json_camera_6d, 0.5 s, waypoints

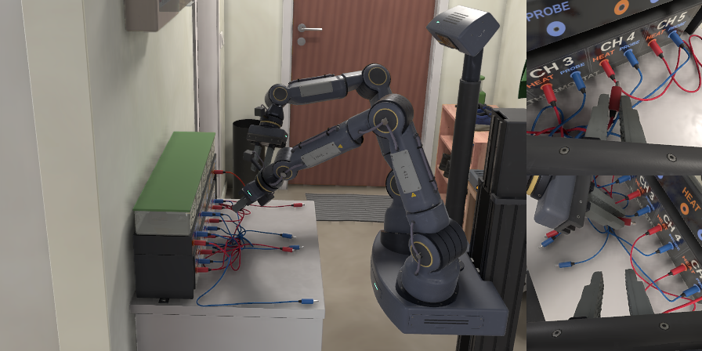R -11 -24 1979, -24 95 -20, -92 -15 36, 24. L -69 88 1905, -59 53 61, 55 -29 78, 12. Base. Camera 858, 1 -93 -36
{"right": {"position": [-0.011, -0.024, 1.979], "rotation": [-0.313, -0.272, -0.910, -0.919, -0.155, 0.362], "gripper": 0.024}, "left": {"position": [-0.069, 0.088, 1.905], "rotation": [-0.594, -0.796, 0.120, 0.548, -0.291, 0.784], "gripper": 0.012}, "base": [0.000, 0.000, 0.000]}

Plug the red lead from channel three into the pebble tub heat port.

{"right": {"position": [0.057, 0.020, 1.944], "rotation": [0.415, -0.282, -0.865, -0.867, 0.167, -0.470], "gripper": 0.024}, "left": {"position": [-0.045, 0.066, 1.852], "rotation": [-0.665, -0.747, -0.018, 0.341, -0.325, 0.882], "gripper": 0.000}, "base": [0.000, 0.000, 0.000]}
